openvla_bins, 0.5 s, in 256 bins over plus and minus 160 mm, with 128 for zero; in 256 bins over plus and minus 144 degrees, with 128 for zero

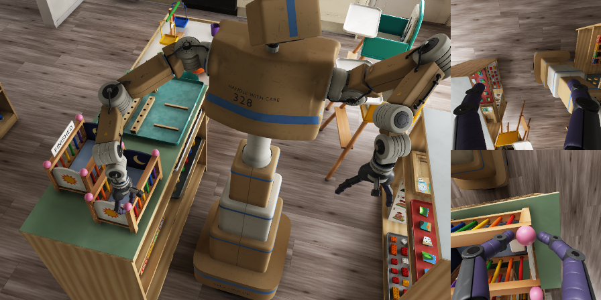R -367 208 1449, -3 65 76, -44 67 -60, 35, tips 0 -26 146, 0 26 147. L 415 141 1161, -4 65 76, -96 -23 15, 126, tips 0 75 146, 0 -74 147. Base. Camera 1439, 4 -65 -76

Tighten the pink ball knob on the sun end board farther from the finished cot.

128 128 128 130 91 85 71 128 128 128 128 128 128 128 128 128 128 128 128 255 128 128 128 128 128 128 128 128 128
